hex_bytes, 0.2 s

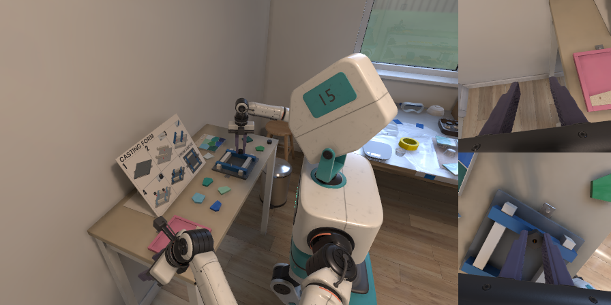R 59 788 1161, 0 100 0, 100 0 -4, 24. L -224 686 425, -58 77 27, 41 0 91, 50. Base. Camera 844, 0 57 82, 100 0 0

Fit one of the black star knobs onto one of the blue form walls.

8008008007FE7FFD0CFFF8008008008008008009CD800800800
